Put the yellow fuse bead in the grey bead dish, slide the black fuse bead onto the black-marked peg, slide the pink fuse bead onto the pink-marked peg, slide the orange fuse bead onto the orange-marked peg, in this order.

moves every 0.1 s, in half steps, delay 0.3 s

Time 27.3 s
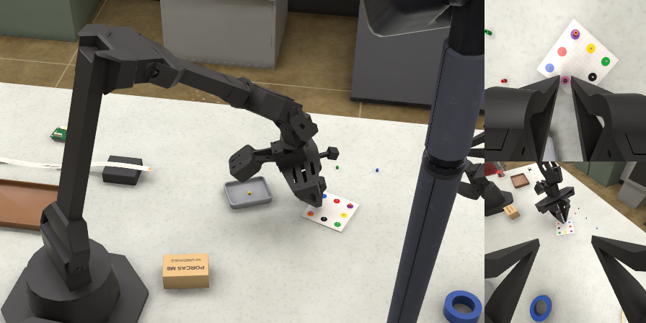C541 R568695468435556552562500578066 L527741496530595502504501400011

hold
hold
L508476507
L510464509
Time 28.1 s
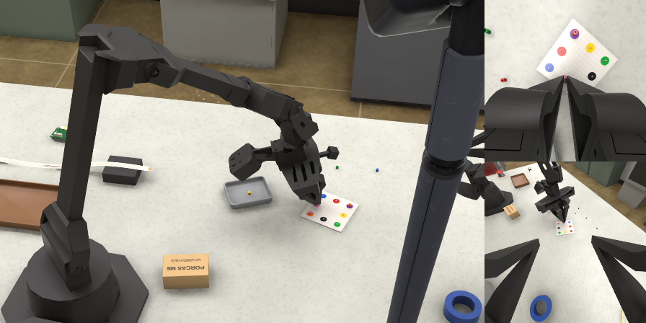C541 R568695468435556552562500578066 L527740496529596501504500400004

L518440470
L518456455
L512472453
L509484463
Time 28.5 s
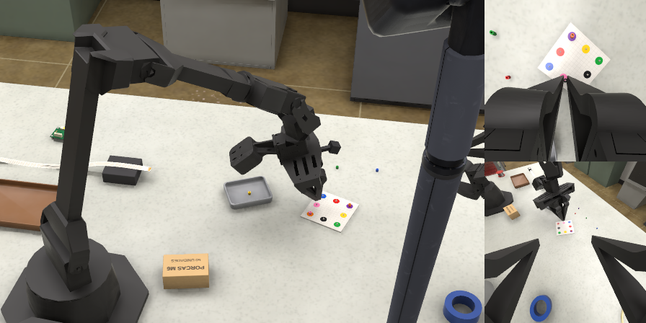C541 R568695468435556552562500578066 L528736493528596501505499400005

L508494480
L507502490
L507506498
L506508500504500495500
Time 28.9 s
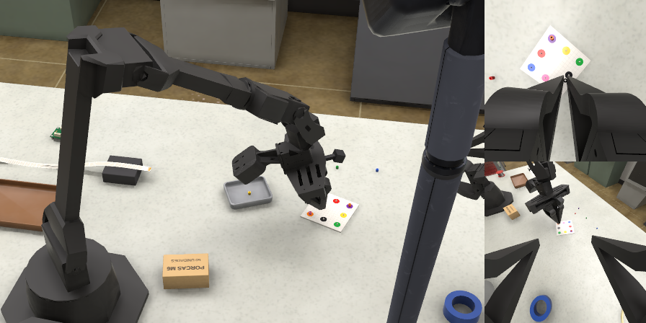C541 R568695468435556552562500578066 L528737488528596501504500400004

L504508499
L502510499
hold
hold
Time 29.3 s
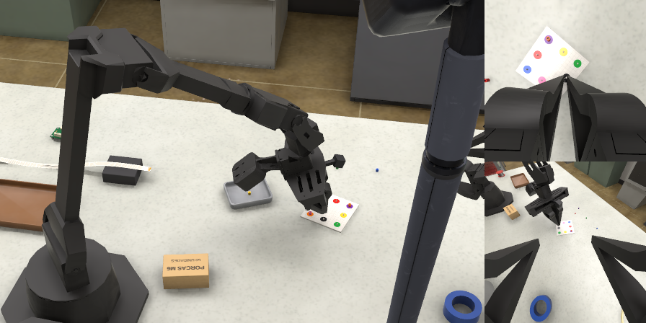C541 R568695468435556552562500578066 L529738488531595503504501400004

L502500499
hold
hold
hold
hold
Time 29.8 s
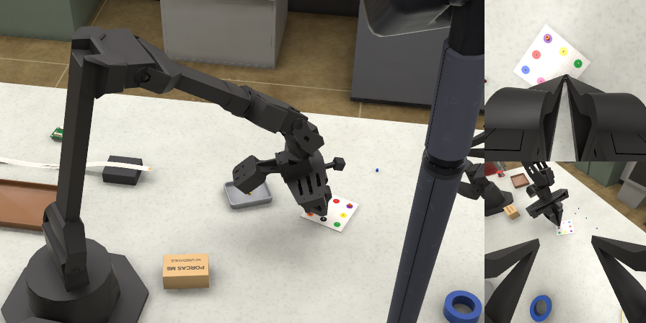C541 R568695468435556552562500578066 L529739487530595503504501400004

L503500497
L506500495
hold
hold
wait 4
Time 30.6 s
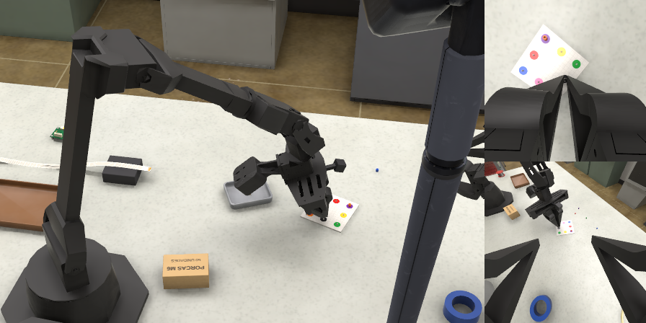C541 R568695468435556552562500578066 L529740487530595502504501400004

hold
L501500502
L500500506
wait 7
L504498501
L505498497
hold
hold
